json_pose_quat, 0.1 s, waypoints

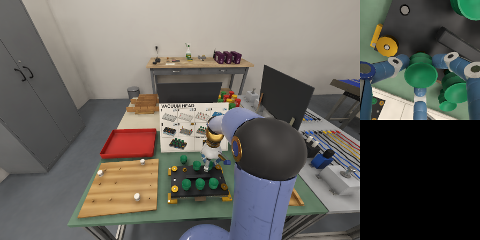R 446 -19 84, 0 0 -100, 0 100 0, 33, tips 0 -24 147, 22 13 146, -20 12 145. Base. Head -3 36. Camera 28 146 665, 81 -4 -58, -5 -100 0
{"arm": {"position": [0.446, -0.019, 0.084], "rotation": [0.001, 0.001, 1.000, -0.001], "gripper": 0.033, "thumb": [0.000, -0.024, 0.147], "index": [0.022, 0.013, 0.146], "middle": [-0.020, 0.012, 0.145]}, "base": [0.000, 0.000, 0.000], "head": [-0.050, 0.624]}

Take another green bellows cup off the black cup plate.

{"arm": {"position": [0.445, -0.019, 0.101], "rotation": [0.002, -0.001, 1.000, -0.002], "gripper": 0.018, "thumb": [0.000, 0.005, 0.131], "index": [-0.011, -0.007, 0.124], "middle": [0.010, -0.006, 0.125]}, "base": [0.000, 0.001, 0.000]}
